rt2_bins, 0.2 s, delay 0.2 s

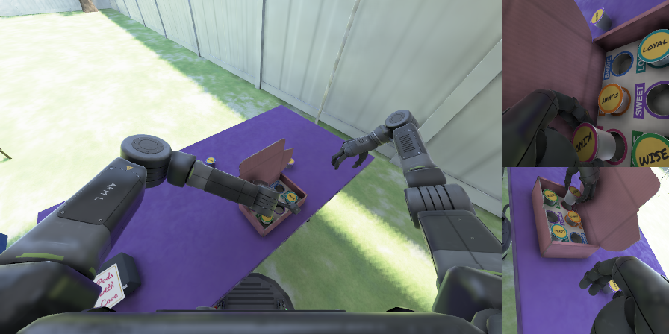R 530 -391 933, 0 0 -100, 3 100 0, 60, tips 15 9 124, 24 84 125, 6 84 125, -10 40 66, -21 39 60. L 414 -25 857, 6 25 -97, -98 20 0, 38, tips 15 -20 124, 24 -73 125, 6 -74 125, -10 -42 56, -22 -42 51. Base. Head 0 49. Camera 74 -3 1451, 66 0 -76, 0 -100 0

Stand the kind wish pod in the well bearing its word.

0 128 128 128 128 128 128 94 128 128 128 128 128 128 128 128 128 128 128 128 128 128 128 128 129 118 128 128 128 194 128 128 128 128 128 128 128 128 128 128 128 128 128 128 128 128 128 128 128 128
